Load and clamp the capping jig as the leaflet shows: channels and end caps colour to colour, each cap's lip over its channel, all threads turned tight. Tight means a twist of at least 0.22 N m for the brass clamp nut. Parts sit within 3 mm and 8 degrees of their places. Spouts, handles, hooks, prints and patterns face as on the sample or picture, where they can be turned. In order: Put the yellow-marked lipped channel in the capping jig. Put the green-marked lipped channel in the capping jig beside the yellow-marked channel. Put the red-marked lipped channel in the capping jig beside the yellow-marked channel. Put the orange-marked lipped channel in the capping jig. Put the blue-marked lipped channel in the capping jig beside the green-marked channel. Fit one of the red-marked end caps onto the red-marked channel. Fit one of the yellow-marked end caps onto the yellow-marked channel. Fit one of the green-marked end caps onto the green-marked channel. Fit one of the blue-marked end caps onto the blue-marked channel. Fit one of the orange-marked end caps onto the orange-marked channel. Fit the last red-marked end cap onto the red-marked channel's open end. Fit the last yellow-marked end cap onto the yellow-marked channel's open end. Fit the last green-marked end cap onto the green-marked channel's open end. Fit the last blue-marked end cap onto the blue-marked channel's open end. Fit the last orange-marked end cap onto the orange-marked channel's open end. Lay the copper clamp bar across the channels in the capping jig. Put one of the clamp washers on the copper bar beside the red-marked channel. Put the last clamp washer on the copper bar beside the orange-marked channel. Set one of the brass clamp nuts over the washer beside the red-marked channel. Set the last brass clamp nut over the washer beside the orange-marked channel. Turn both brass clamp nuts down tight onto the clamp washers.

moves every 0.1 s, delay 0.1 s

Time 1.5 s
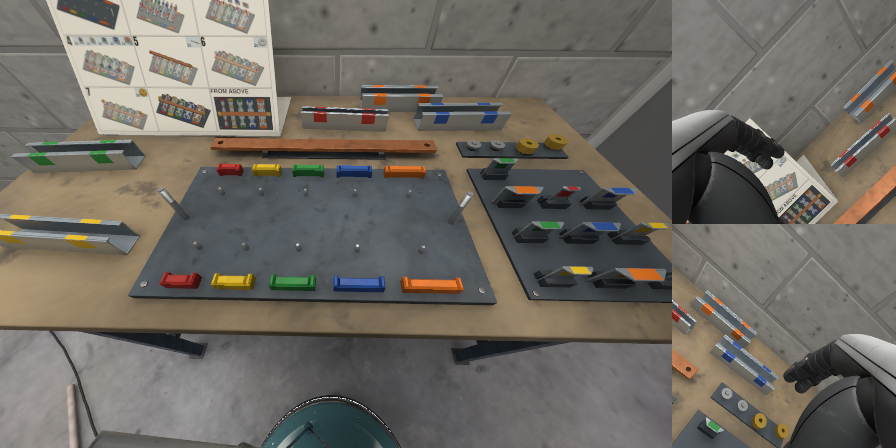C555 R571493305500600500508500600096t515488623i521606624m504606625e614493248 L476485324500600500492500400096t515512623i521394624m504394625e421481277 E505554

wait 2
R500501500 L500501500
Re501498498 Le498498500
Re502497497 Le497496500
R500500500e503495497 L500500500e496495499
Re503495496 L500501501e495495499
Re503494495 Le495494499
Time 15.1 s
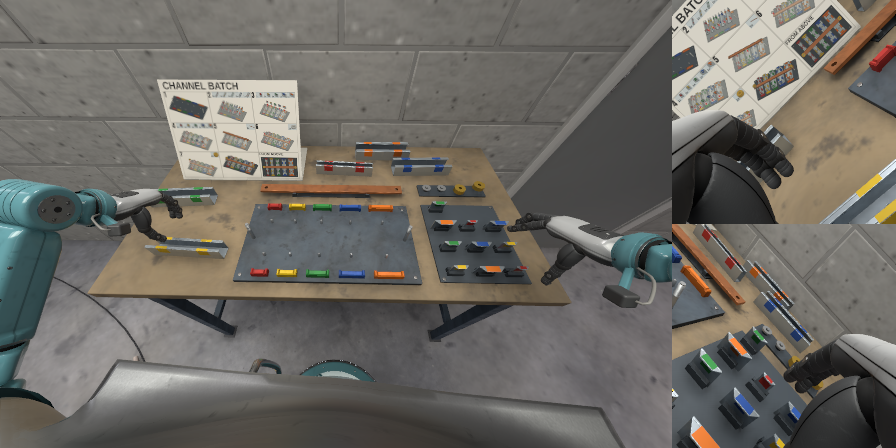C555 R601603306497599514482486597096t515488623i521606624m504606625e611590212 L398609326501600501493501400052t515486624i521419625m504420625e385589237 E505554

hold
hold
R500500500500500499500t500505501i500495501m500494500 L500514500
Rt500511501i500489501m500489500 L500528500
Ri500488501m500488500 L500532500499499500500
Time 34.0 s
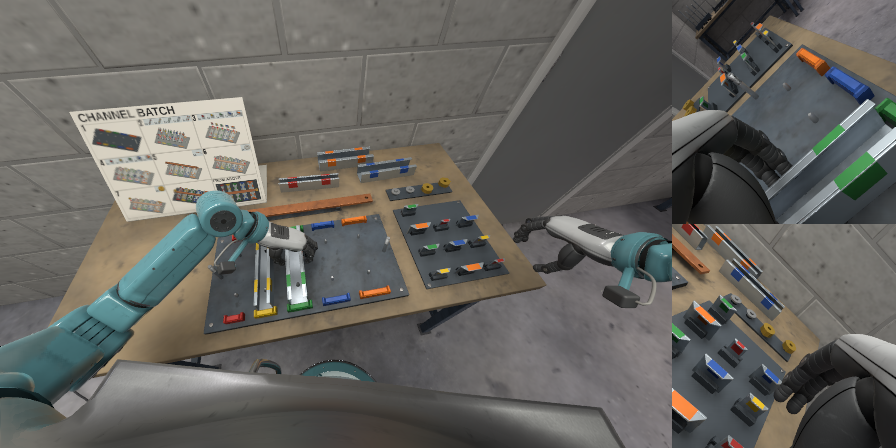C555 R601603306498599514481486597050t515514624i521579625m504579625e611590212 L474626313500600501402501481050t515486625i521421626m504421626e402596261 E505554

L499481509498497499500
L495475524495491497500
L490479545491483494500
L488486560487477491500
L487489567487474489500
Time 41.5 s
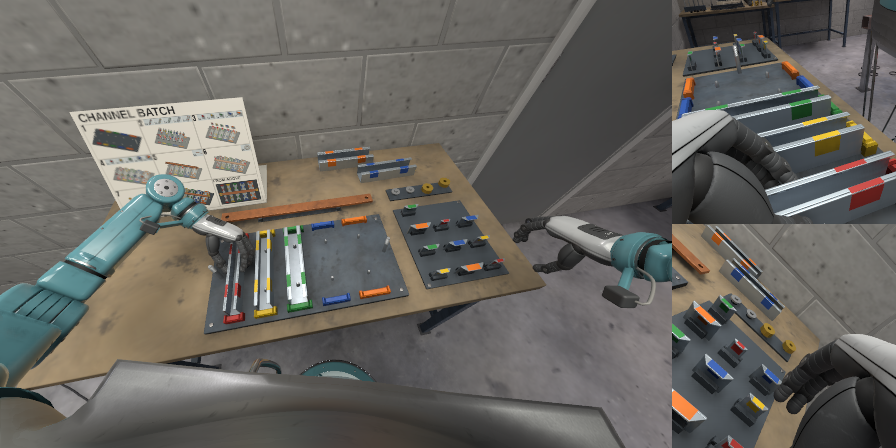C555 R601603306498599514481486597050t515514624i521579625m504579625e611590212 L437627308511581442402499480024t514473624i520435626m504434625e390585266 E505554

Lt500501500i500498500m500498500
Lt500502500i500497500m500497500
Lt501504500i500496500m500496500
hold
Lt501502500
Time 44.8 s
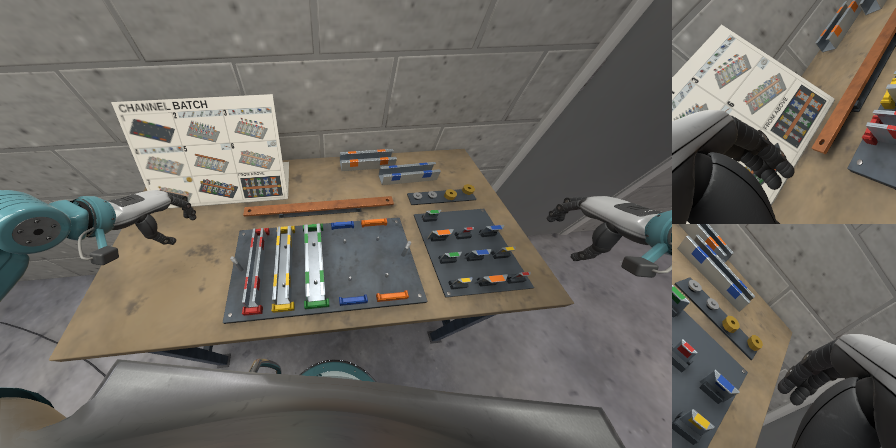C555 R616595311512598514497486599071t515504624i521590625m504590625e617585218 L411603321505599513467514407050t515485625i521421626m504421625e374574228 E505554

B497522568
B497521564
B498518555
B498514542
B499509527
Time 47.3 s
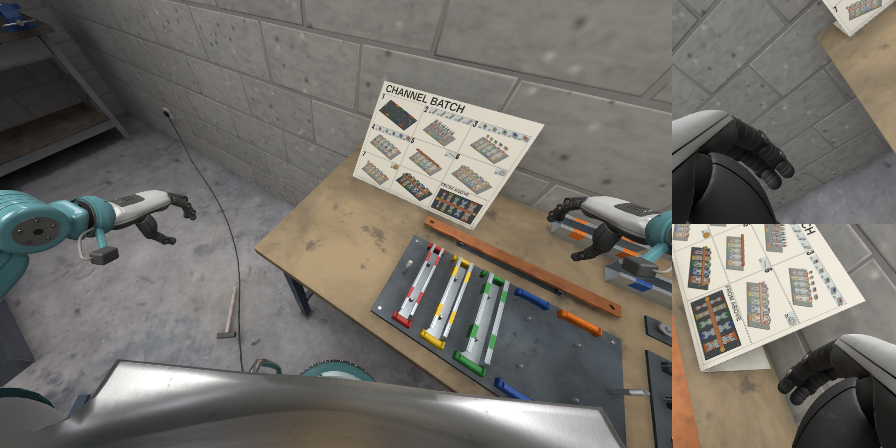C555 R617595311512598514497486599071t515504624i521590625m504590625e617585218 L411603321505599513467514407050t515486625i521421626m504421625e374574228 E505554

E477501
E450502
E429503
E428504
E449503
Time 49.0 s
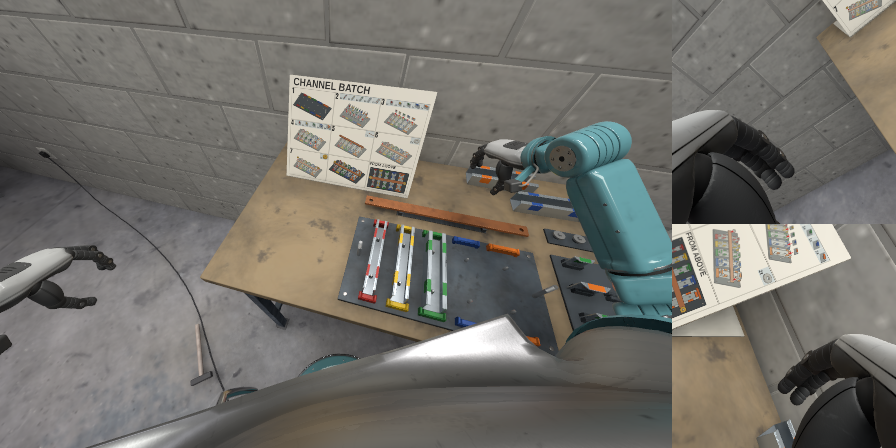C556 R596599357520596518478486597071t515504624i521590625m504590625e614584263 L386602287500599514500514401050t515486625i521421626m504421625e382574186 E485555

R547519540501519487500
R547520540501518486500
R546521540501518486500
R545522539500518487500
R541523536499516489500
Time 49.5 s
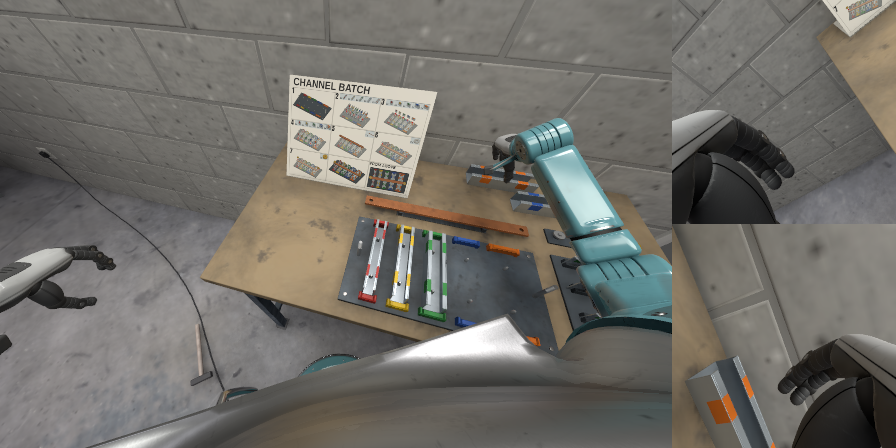C556 R621609377547588508508487599071t515504624i521590625m504590625e608582279 L386602287500599514500514401050t515486625i521421626m504421625e382574186 E485555

R534524530499513491500
R519523518500508494500
R507521507500503497500
R501514501
hold
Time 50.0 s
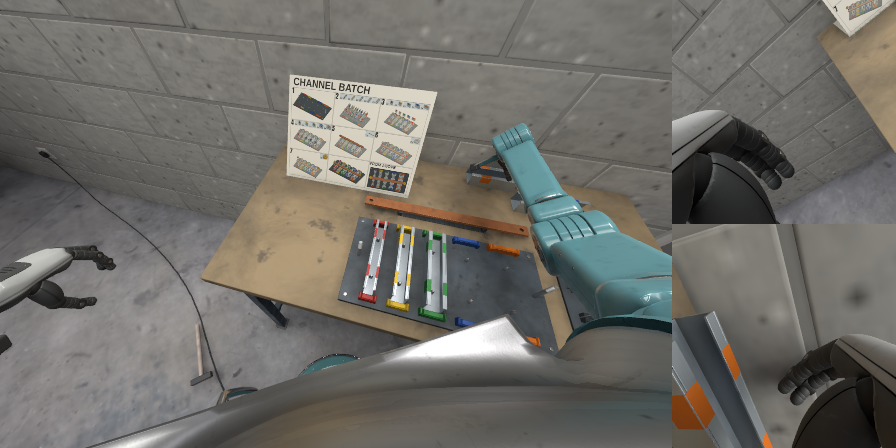C556 R636620388558581496526487596071t515504624i521590625m504590625e596579295 L386602287500599514500514401050t515486625i521421626m504421625e382574186 E485555

hold
hold
hold
R499509501t500507500i500494500m500495500
R499518501
R499521500i500494500m500495500
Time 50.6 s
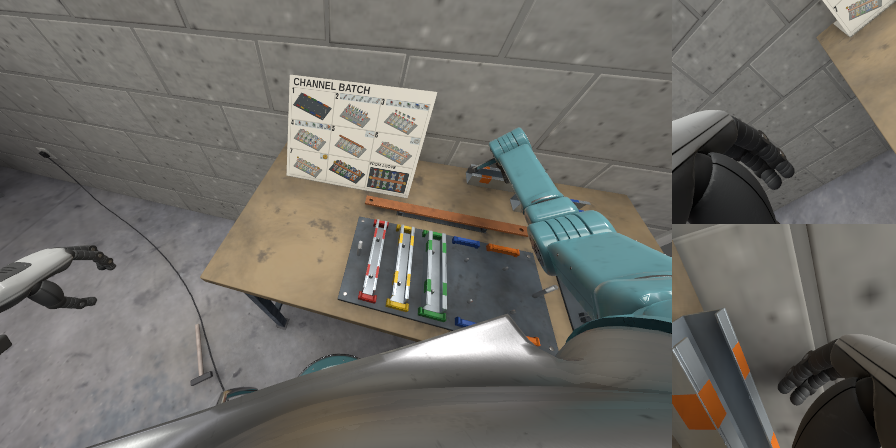C556 R635623389558581496526486596070t515504624i521589625m504589625e595580295 L386602287500599514500514401050t515486625i521421626m504421625e382574186 E485555

R500517500t500505500i500494500m500495500
R500510500t500500501i500495500m500495500
Ri500495500m500499500
Rt501506500i500497500m500499500
Rt501516498i500492499m500497499
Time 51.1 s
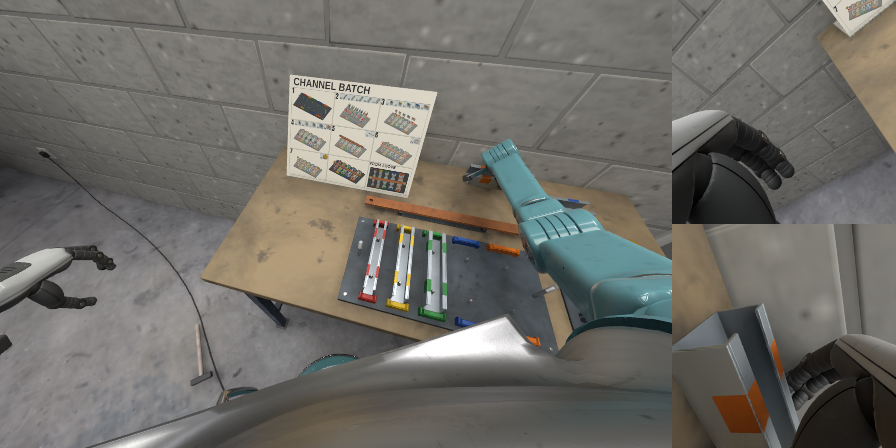C556 R635630389558581496525486596059t515508625i521581625m504583625e592580296 L386602287500599514500514401050t515486625i521421626m504421625e382574186 E485555

Rt502525496i500487499m500493499
Rt502525496i500485498m500492498
Rt502525496i499483498m500490499
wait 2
R500486500i500484498
R499472497500499500500
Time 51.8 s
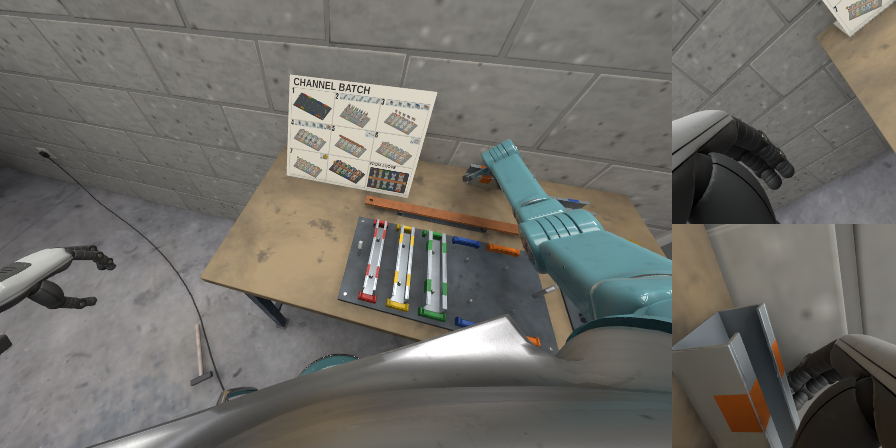C556 R635630389558581496525487596055t515512624i521581625m504583625e592580296 L386602287500599514500514401050t515486625i521421626m504421625e382574186 E485555

R495464487500492503500
R488464474498484507500
R483467461496477511500
R477470451493470513500
R473474443492466512500t499526496e544481440
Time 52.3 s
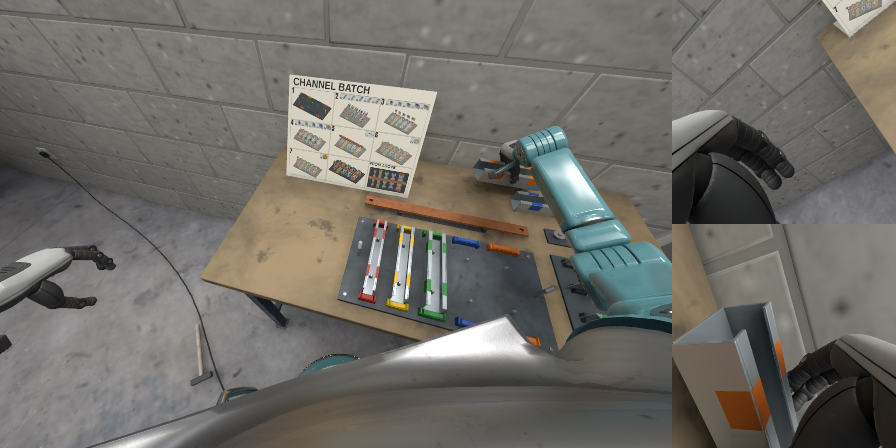C556 R629614377548588506502492600055t517511625i521580625m504582626e607581281 L386602287500599514500514401050t515486625i521421626m504421625e382574186 E485555

R472474440493465510500e531485442
R475478438495467506500e518494443
R478482436498469502500
R480486434501471500500
R482488432503472498500
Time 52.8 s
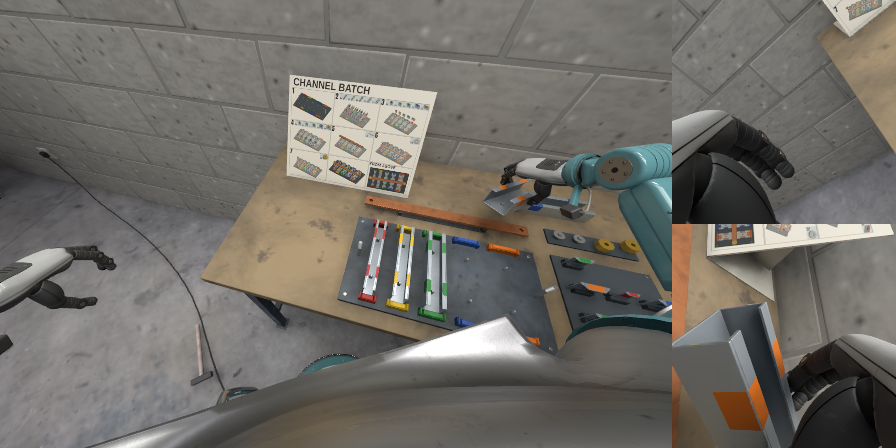C556 R616605346530593521446498584055t516511625i521581625m504582626e621576251 L386602287500599514500514401050t515486625i521421626m504421625e382574186 E485555

R484491431506472498500t498526496
R486493431509473498500
R487494431510474498500
R487494431511475499500
R489502437510477500500
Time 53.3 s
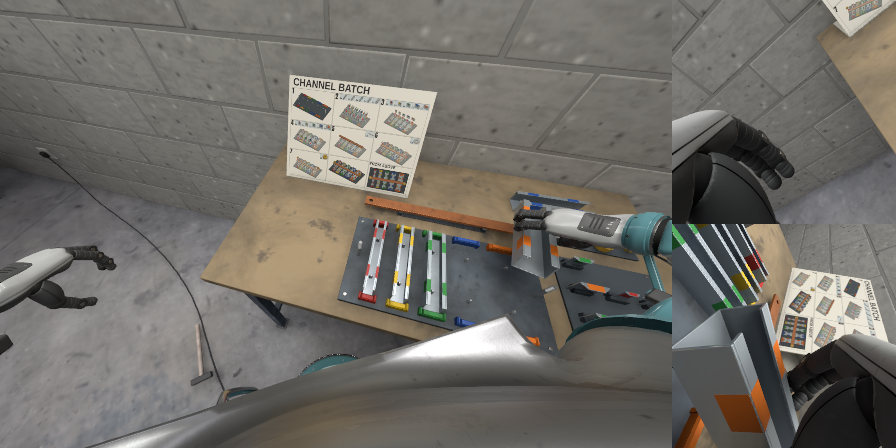C556 R607601311517587546413492549055t515511625i521580625m504582626e611581217 L386602287500599514500514401050t515486625i521421626m504421625e382574186 E485555

R491515447508481501500
R494528465505487501500
R497536483503494501500
R499536495
R500530499
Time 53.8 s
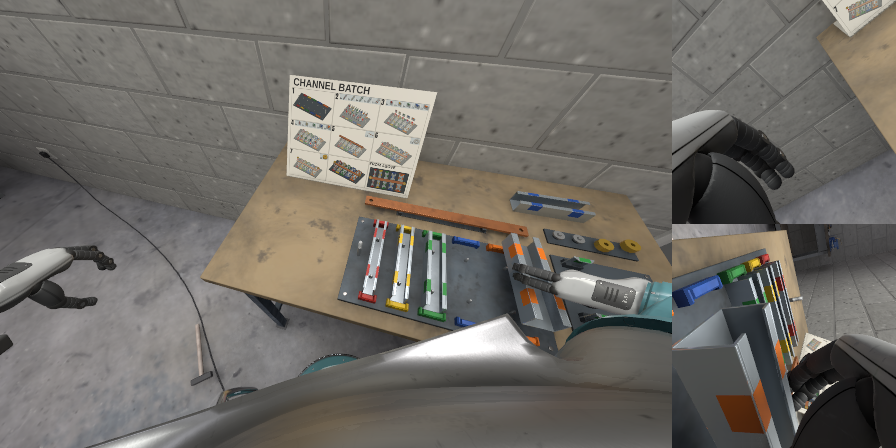C556 R603613293504581558404486525055t515511625i521580625m504582626e594584200 L386602287500599514500514401050t515486625i521421626m504421625e382574186 E485555

R500518499
hold
hold
hold
hold
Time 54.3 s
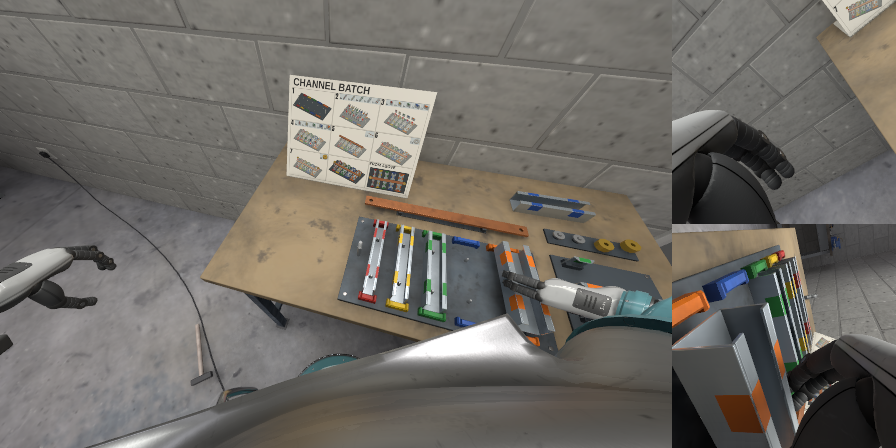C556 R603620293504581558404486525055t515511625i521580625m504582626e591587201 L386602287500599514500514401050t515486625i521421626m504421625e382574186 E485555

hold
hold
hold
R500502500502500499500
R499506500503500498500
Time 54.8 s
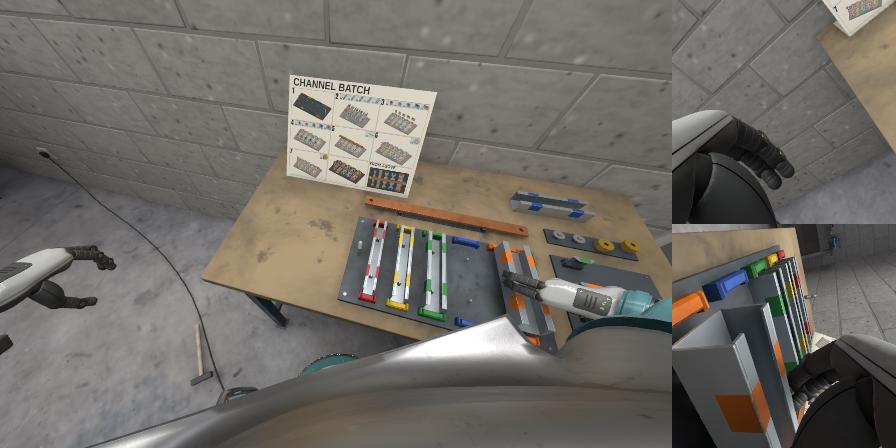C556 R603620293504581558404487525055t515511625i521580625m504582626e591587201 L386602287500599514500514401050t515486625i521421626m504421625e382574186 E485555

R499509499503500499500
R499509499
R499509499501500500500
R500508500
R500505499
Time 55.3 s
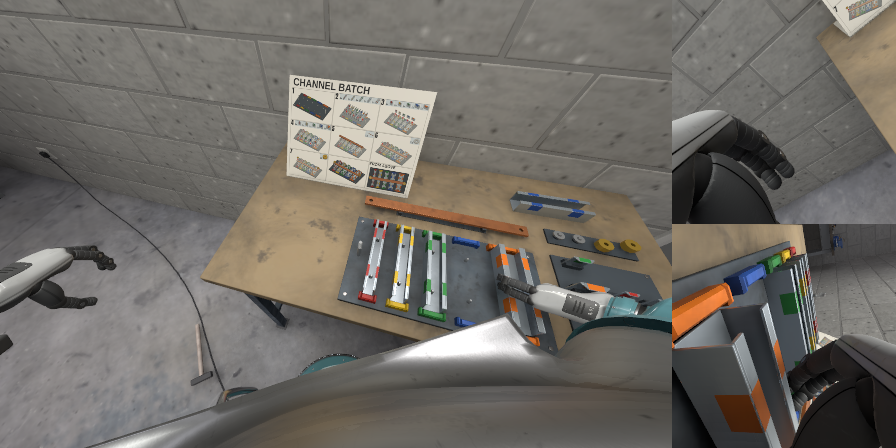C556 R603626293505579561404487525055t515511625i521580625m504582626e588589201 L386602287500599514500514401050t515486625i521421626m504421625e382574186 E485555

hold
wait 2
R500499500t500513499i499492499m500496499
R500499500500501500500t499500500i500499500m500499500
Rt500499500i500501500m500501500
Rt500499500i500502500m500502500
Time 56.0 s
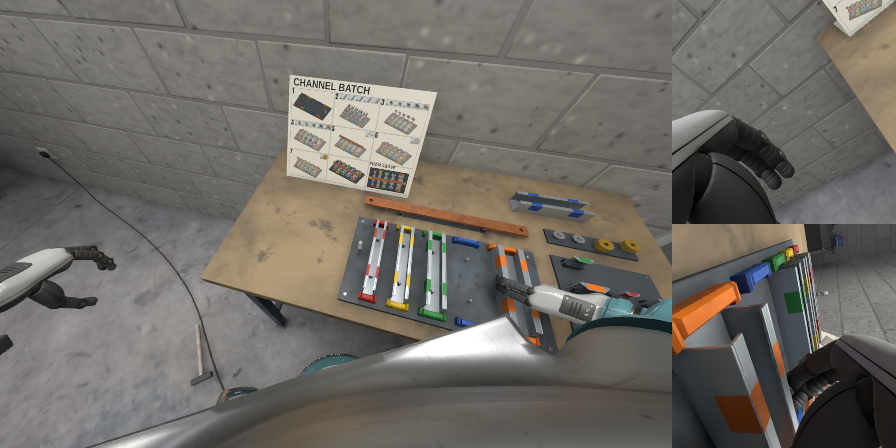C556 R603627293505579561404487526058t515509625i521581625m504583626e588589201 L386602287500599514500514401050t515486625i521421626m504421625e382574186 E485555

R500500500t500499500i500502500m500503500
Rt500498500i500503500m500503500
Rt500496500i500505500m500504500
Rt500497500m500502500
Rt500499500
hold
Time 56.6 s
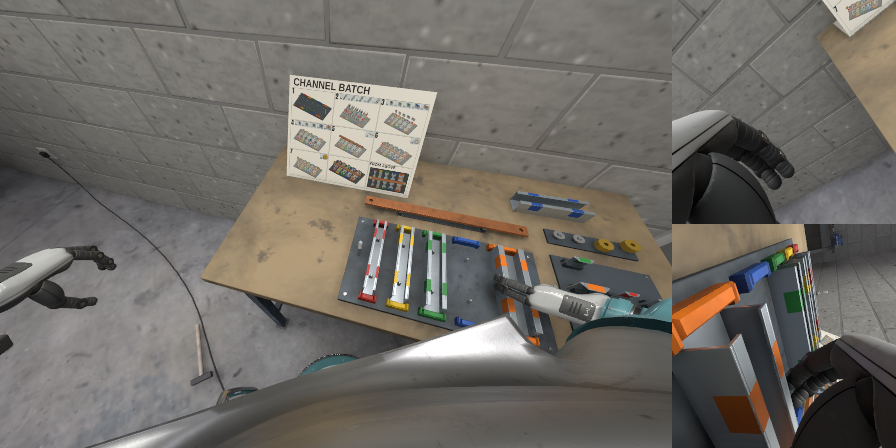C556 R603626293506579561404487526066t515506625i521587625m504587626e588589201 L386602287500599514500514401050t515486625i521421626m504421625e382574186 E485555

hold
hold
R500501500
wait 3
R500485500t500499500i500501500m500501500
R500471503500501501500
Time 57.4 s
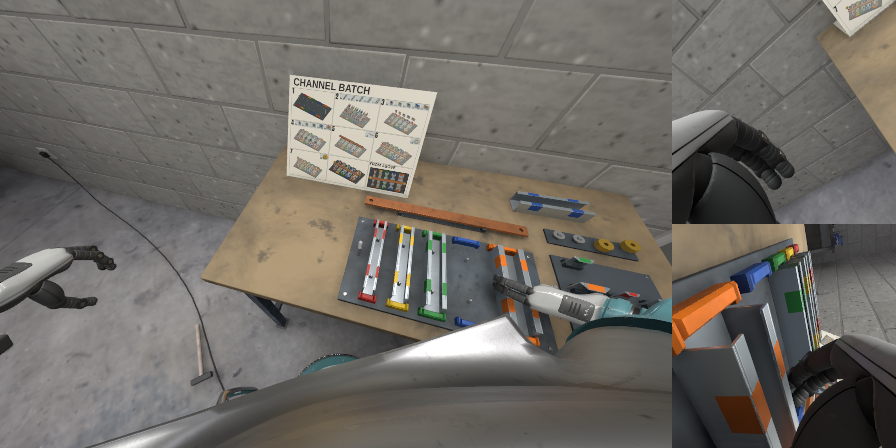C556 R603627293506579561404487526067t515506625i521587625m504587626e588589201 L386602287500599514500514401050t515486625i521421626m504421625e382574186 E485555

R501469518497507501500
R503477538494515501500
R506487556492523502500e524511536
R510496566490528504500e526515551
R516498570488532506500e528513563
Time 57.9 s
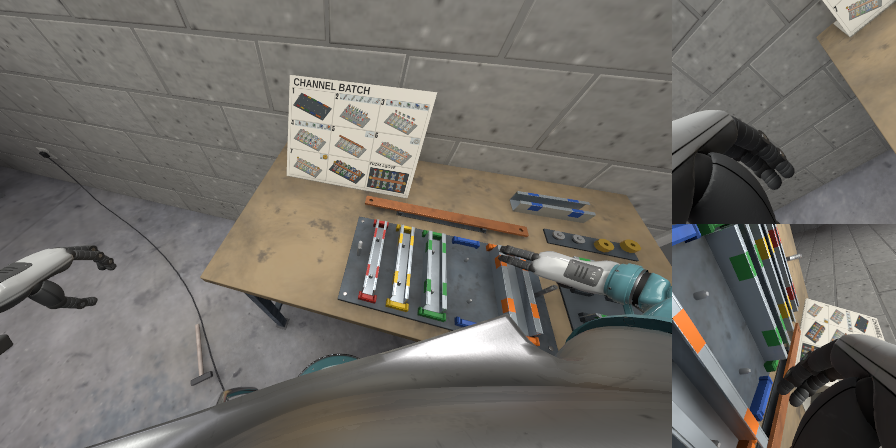C556 R605615306515584552411488544068t515505625i521588625m504588626e596589209 L386602287500599514500514401050t515486625i521421626m504421625e382574186 E485555

R522496569487534507500e527506570
R526493563487534509500e523501571
R526493555489531509500
R519501538493523507500
R511508521497513504500
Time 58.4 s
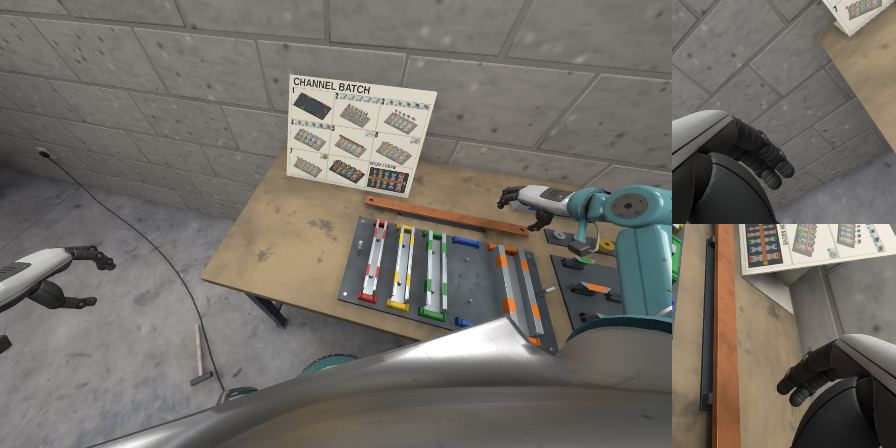C556 R616613338523595520451493587068t515505625i521588625m504588626e609591243 L386602287500599514500514401050t515485625i521421626m504421625e382574186 E485555

R505509508499506502500
hold
R500502500
hold
hold
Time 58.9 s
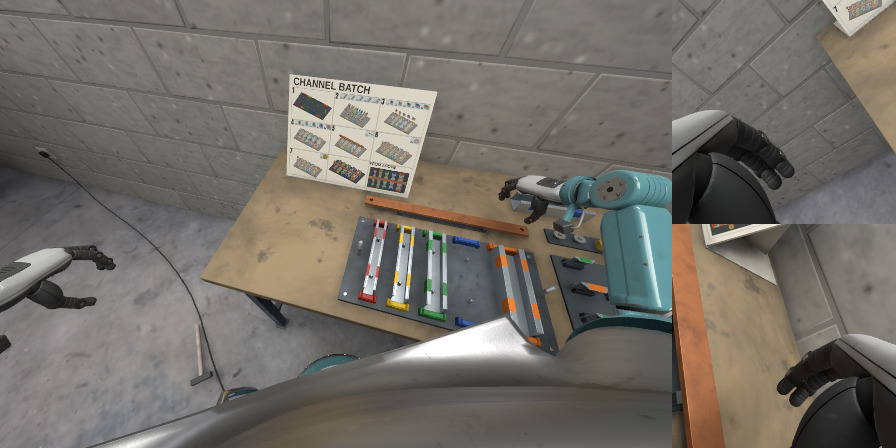C556 R619615344522597515463494593068t515505625i521588625m504588626e609591249 L386602287500599514500514401050t515486625i521421626m504421625e382574186 E485555

B497497500
B489489500
B479478500
B469469499
B463462499
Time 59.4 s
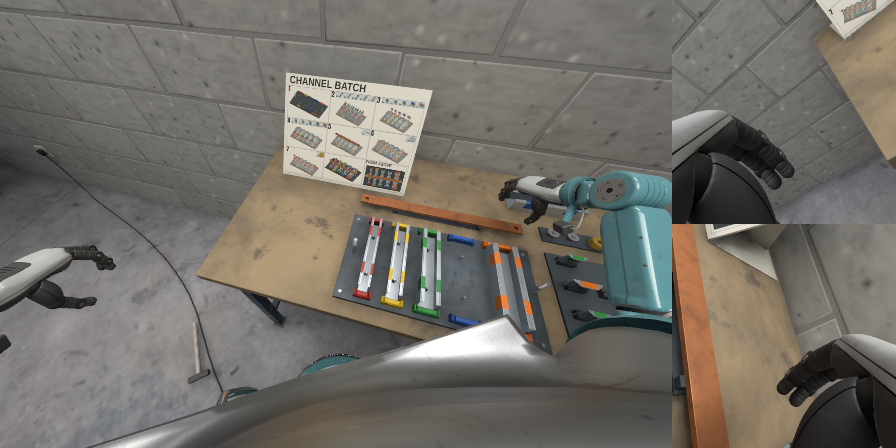C556 R619615343522596514463495593068t515505625i521588625m504588626e610591248 L386602286500599514500514401050t515486625i521421626m504421625e383574186 E485555

B461460499
R500500500 B463462500
B469468500
B477477500
B488489500
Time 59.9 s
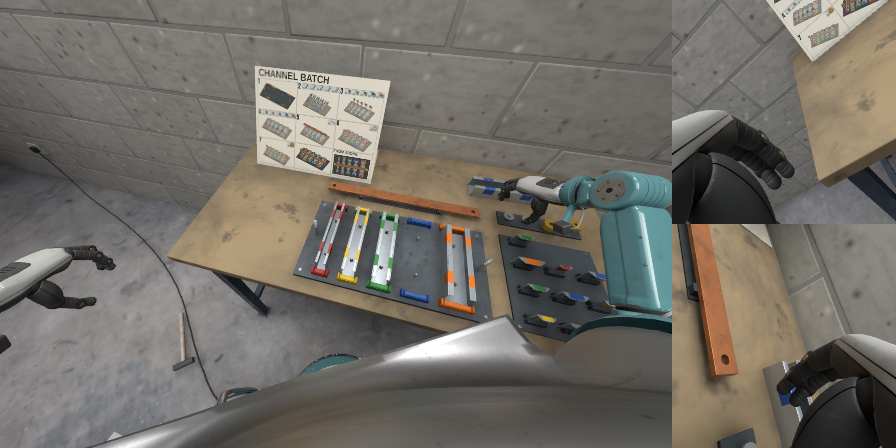C555 R619616344522597515463494593068t515505625i521588625m504588626e608592249 L386602287500599514500514401050t515486625i521421626m504421625e382574186 E485555

hold
hold
hold
hold
hold
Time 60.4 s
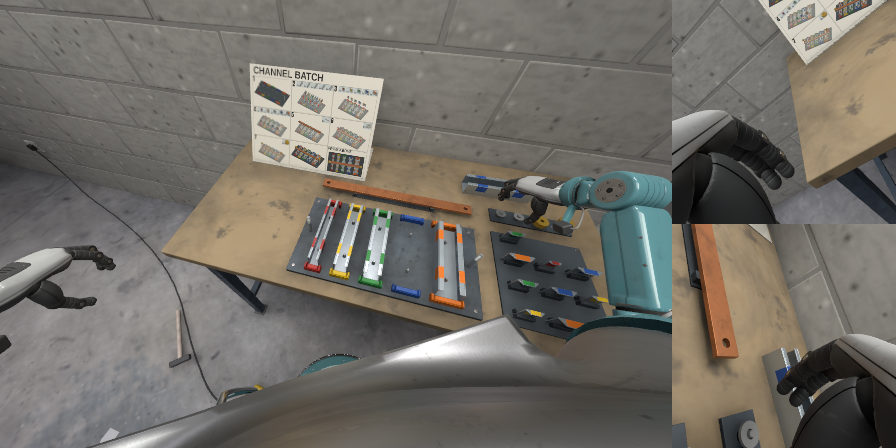C556 R619615343522596515463495593068t515505625i521588625m504588626e609592248 L386602286500599514500514401050t515485625i521421626m504421625e383574186 E485555

hold
hold
hold
R505498516498508503500
R511497534497517506500
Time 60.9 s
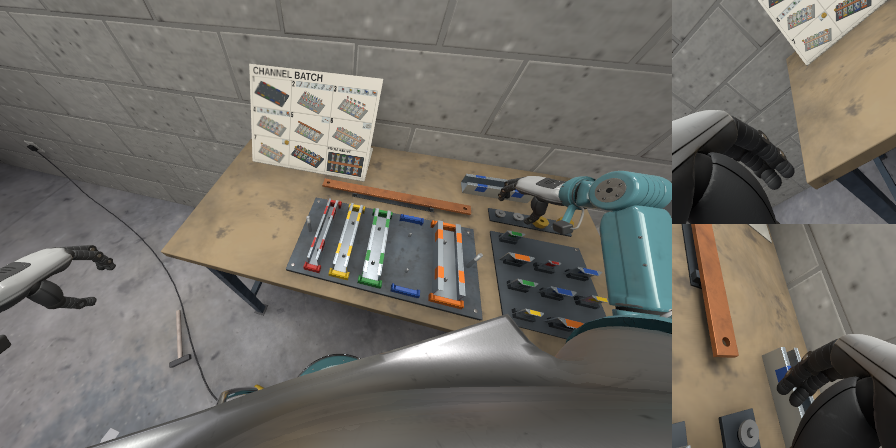C556 R619615344522597515463494593068t515505625i521588625m504588626e609592249 L386602287500599514500514401050t515486625i521421626m504421625e382574186 E485555

R517496552496525510500
R521497560496530512500
R522499562497531513500
R520504555498528512500
R512513536500518507500
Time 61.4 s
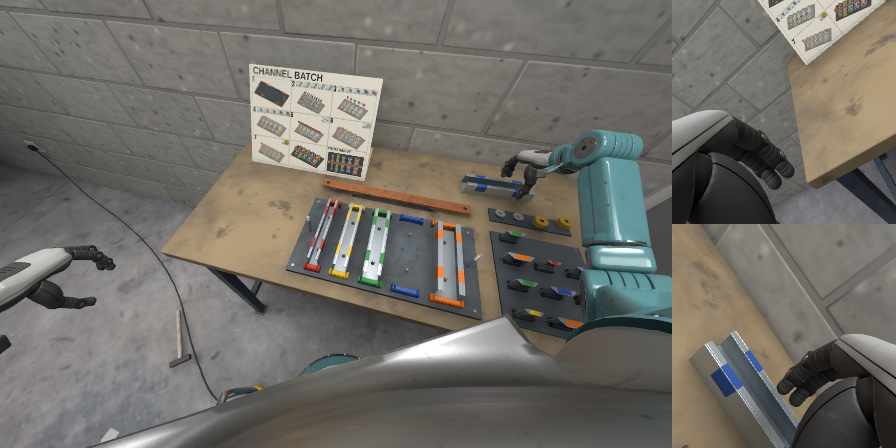C556 R627615368507600501506499600068t515505625i521588625m504588626e607584276 L386602287500599514500514401050t515486625i521421626m504421625e382574186 E485555

R505518516501509502500
R501514504
R500506501
hold
hold
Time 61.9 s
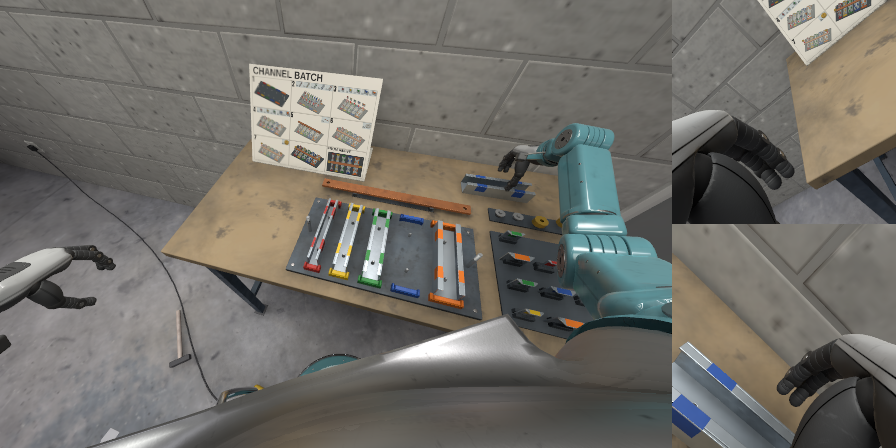C556 R630620378500600500523500597069t515505625i521588625m504588626e603581287 L386602287500599514500514401050t515486625i521421626m504421625e382574186 E485555

hold
R499510500t500503500i500495500m500495500
R498519501
R498522501i500495500m500495500
R499517501500500501500t500503500i500495500m500495500
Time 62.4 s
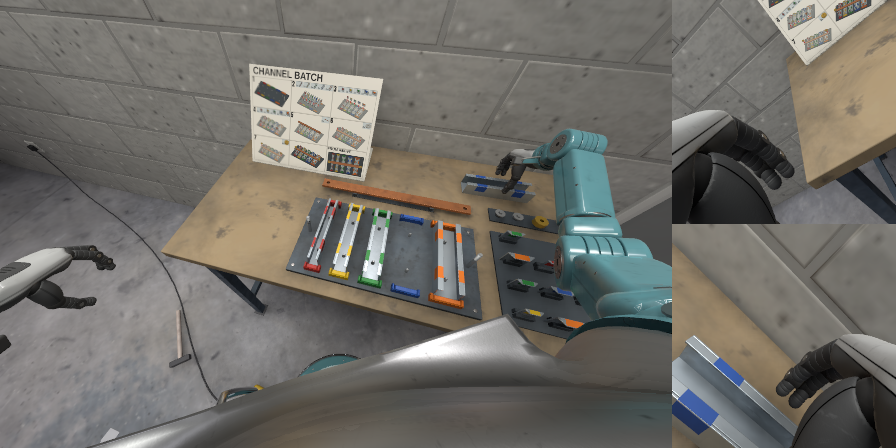C556 R630624378501600500523500597063t515507625i521585625m504585626e602582287 L386602287500599514500514401050t515486625i521421626m504421625e382574186 E485555

R500510500i500495500m500494500
Rt500503500i500495500m500494500
Rt500503500i500495500m500494500
Rt500503500i500495500m500499500
Rt500503500i499500500m500500499
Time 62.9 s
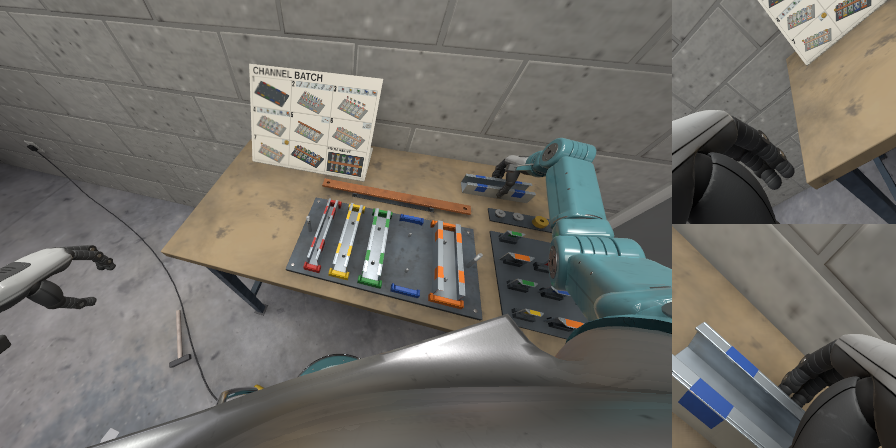C556 R629629378500600500523500597054t515510625i521579625m504579626e601583287 L386602287500599514500514401050t515486625i521421626m504421625e382574186 E485555

Rt500504500i500502500
Rt500504500
Ri500496499m500497499
Rt501512498i500489498m500494499
Rt501521496i499484497m500491498
Rt501523495i499485497
Rt501524495i499484497m500490498
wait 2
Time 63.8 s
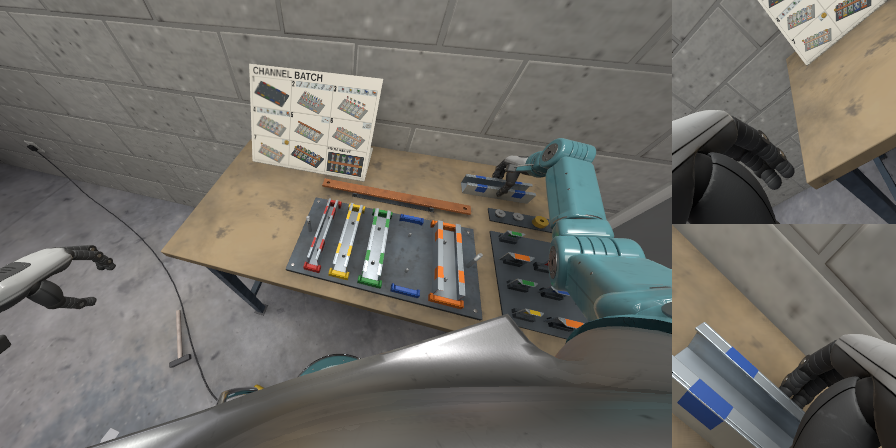C556 R629629378500600500523500597047t515514624i521575625m504576625e601583287 L386602287500599514500514401050t515486625i521421626m504421625e382574186 E485555

Rt502524495
hold
R500499501
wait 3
R499485499
R496472497500498500500
R484466488500491499500
R468470476499484500500
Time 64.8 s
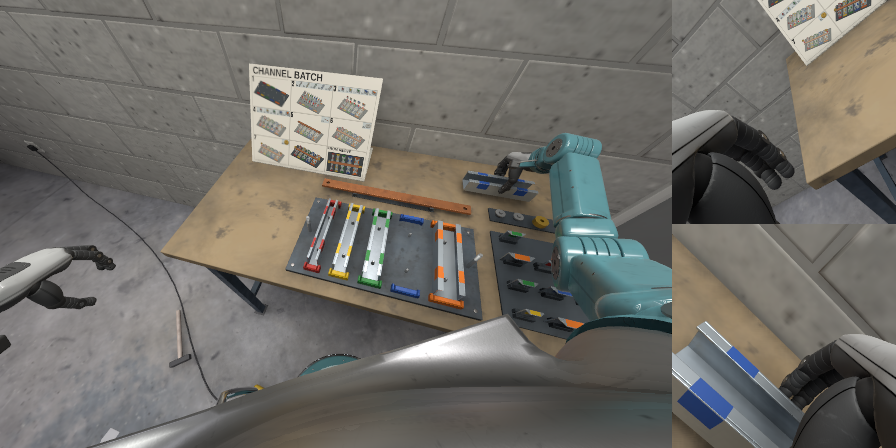C556 R629624377500600500522500598047t516514624i521576625m504576625e602582286 L386602286500599514500514401050t515485625i521421626m504421625e382574186 E485555

R456477467498479500500
R450482462498476500500e504515471
R447487460497474500500
R447487460498473500500t500524495i500484497
R446488460498472500500
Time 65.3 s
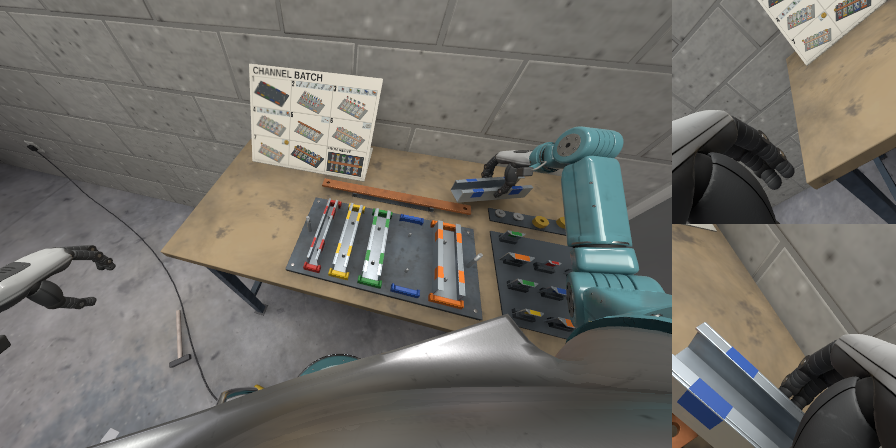C556 R607614361502600498485503599047t516514624i521576625m504576625e605589272 L386602286500599514500514401050t515486625i521421626m504421625e382574186 E485555

R446489459498472500500
R445491460498471500500
R444492461499470501500
R444494462500468502500
R444496462500467503500e494506496
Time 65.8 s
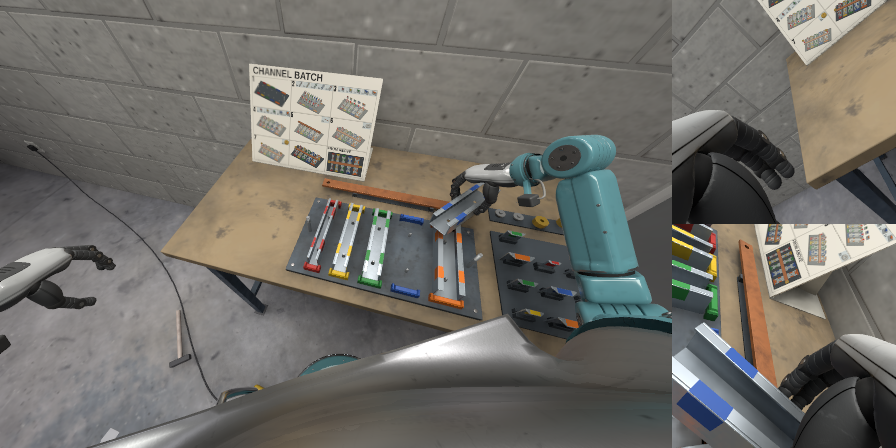C556 R579609341505600497439505579047t515514624i521575625m504576625e606591262 L386602286500599514500514401050t515486625i521421626m504421625e382574186 E485555

R443497463499467503500
R444500465499467503500
R453510471499472503500
R465520478499479503500
R480524488500488502500
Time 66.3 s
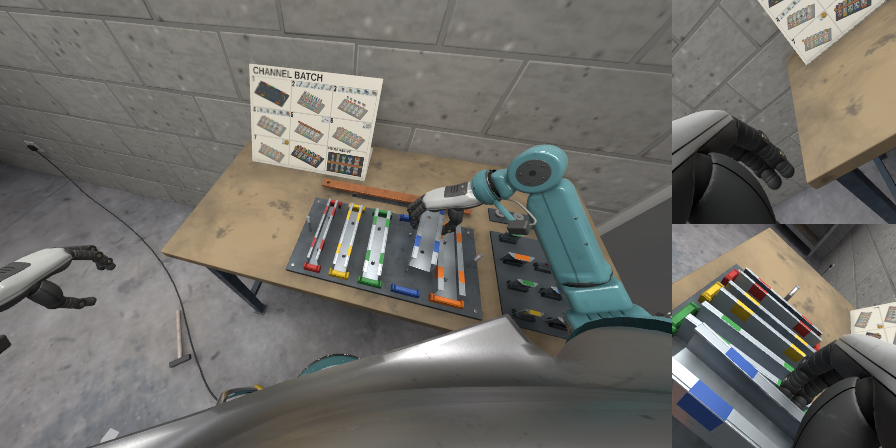C556 R552610323502600499406502534047t515514624i521575625m504576625e603594262 L386602286500599514500514401050t515486625i521421626m504421625e382574186 E485555

R493521496
R499512500
hold
hold
hold
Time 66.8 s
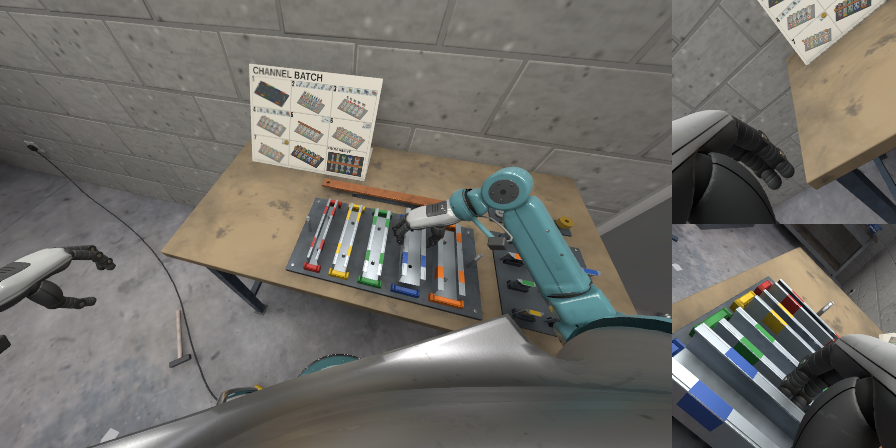C556 R547619320500600499403501524047t515514624i521575625m504576625e601596259 L386602286500599514500514401050t515486625i521421626m504421625e382574186 E485555

R500503499501501501500
R499507499501502501500e495506490
R499510499
R499509499501501500500
R500509499
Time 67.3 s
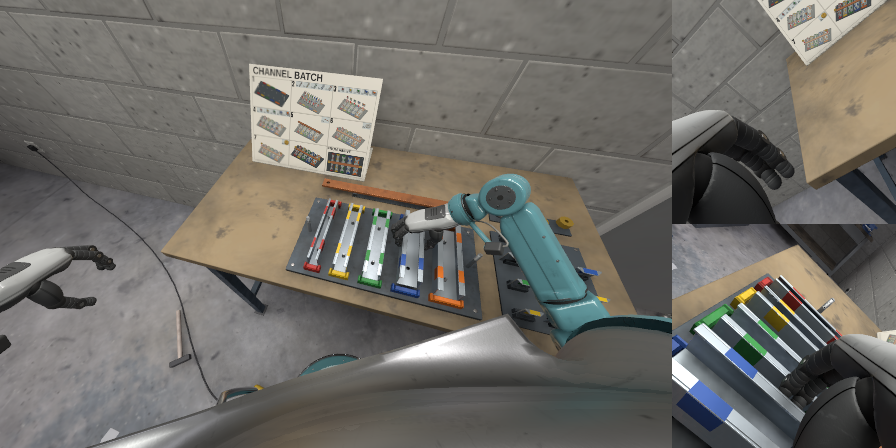C556 R547622319499600500403499526047t515514624i521575625m504576625e600598256 L386602287500599514500514401050t515486625i521421626m504421625e382574186 E485555

R500508500
R500504500
hold
hold
R500500500t502519497i500488498m500493498
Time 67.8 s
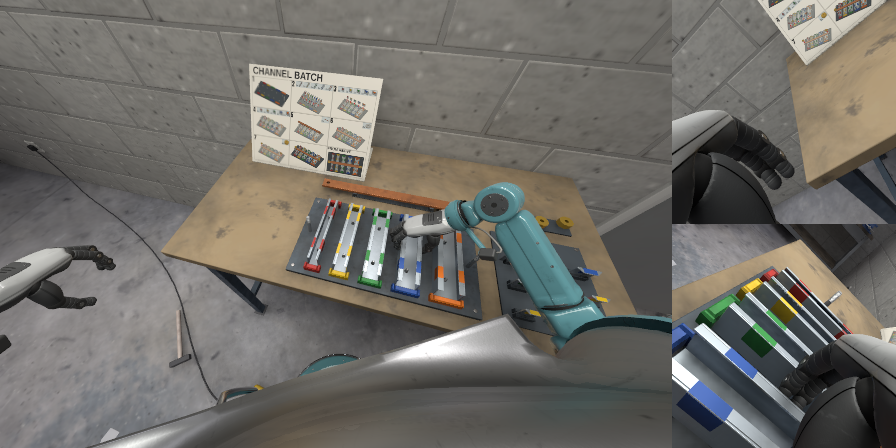C556 R547626319499600501404499527047t514514624i521575625m504576625e599598254 L386602286500599514500514401050t515485625i521421626m504421625e382574186 E485555

Rt501506500i500496500m500498500
R500499500500501500500t500499500i500501500m500501500
Rt500499500i500501500
Rt500499500i500502500m500502500
Rt500498500i500502500m500502500
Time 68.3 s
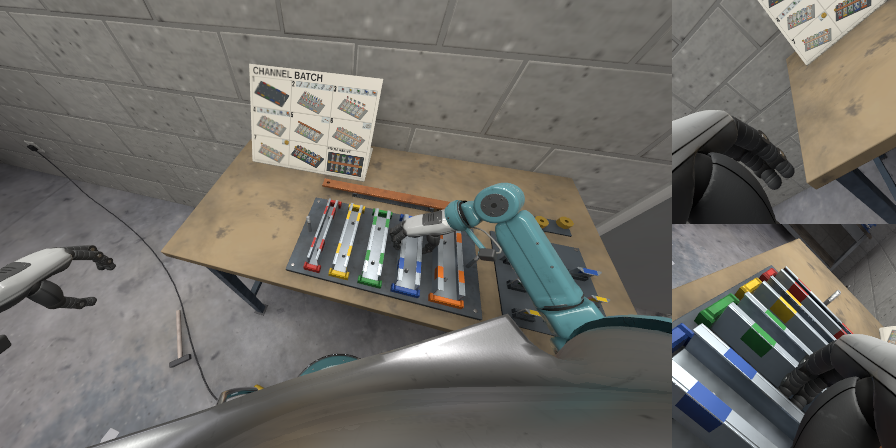C556 R547626319499600501404499527051t515512624i521577625m504578626e599599254 L386602287500599514500514401050t515485625i521421626m504421625e382574186 E485555

Rt500496500i500506500m500506500
Rt500497500
Rt500499500
hold
Rt500501500
R500501499
hold
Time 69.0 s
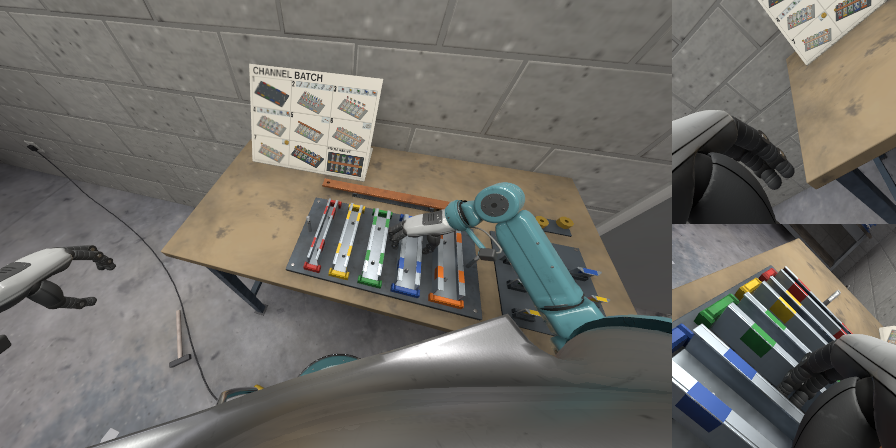C556 R547626319500600501404499527059t515509624i521583625m504584626e599599254 L386602287500599514500514401050t515486625i521421626m504421625e382574186 E485555

hold
hold
R500487500
R500474500
R500471500
R500477500
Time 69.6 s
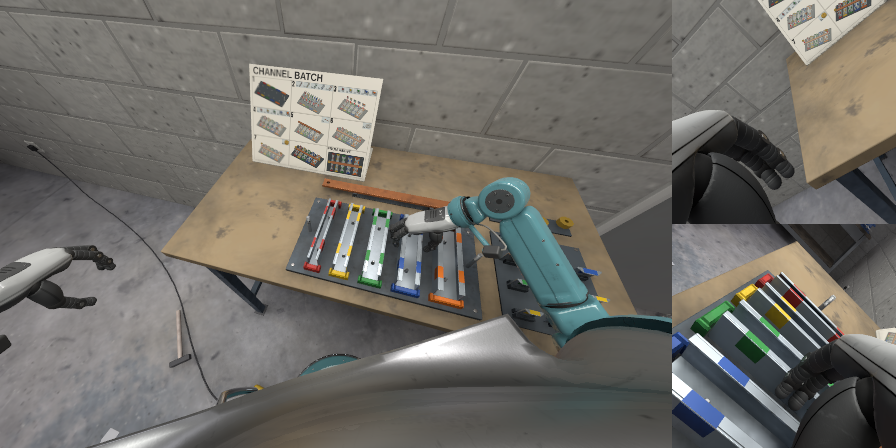C556 R547621319500600501404499527059t515510624i521583625m504584626e600598256 L386602287500599514500514401050t515486625i521421626m504421625e382574186 E485555

R500487500
hold
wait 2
Ri499501500m500499500
Rt500495501i498507501m500488496
Rt500487501i496514501m501470480
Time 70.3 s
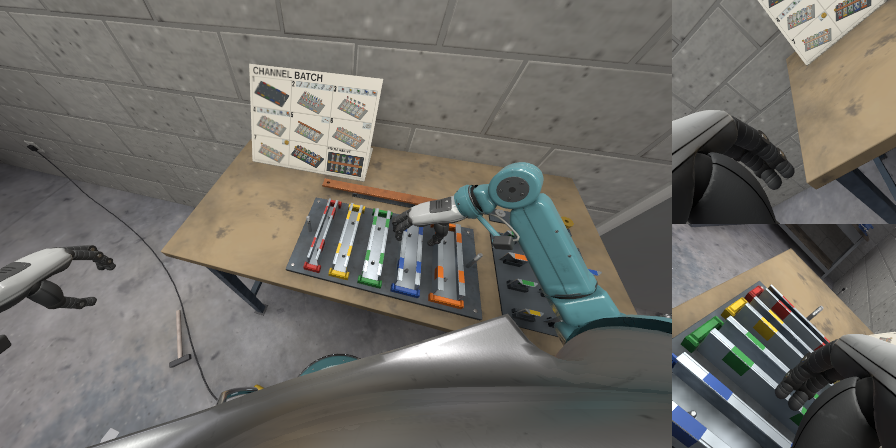C556 R547615319500600501404499527059t515510624i521583625m504584626e602596259 L386602287500599514500514401050t515486625i521421626m504421625e382574186 E485555

Rt500481499i495519499m502464462
Rt501483497i496515497m502473458
hold
Rt501495499
Rt500498500m500499494
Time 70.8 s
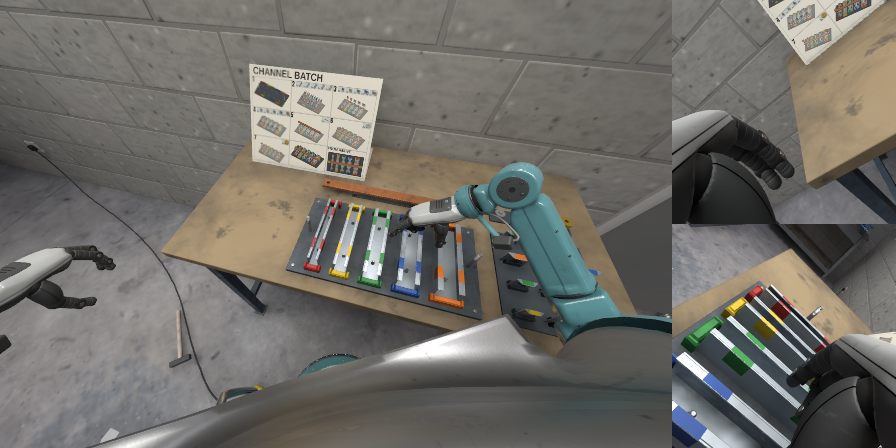C556 R547615319500600501404499527070t515490623i516604624m506544581e602596259 L386602287500599514500514401050t515486625i521421626m504421625e382574186 E485555

Rm500500495
hold
hold
L500501500
Re497497498 Le501496499
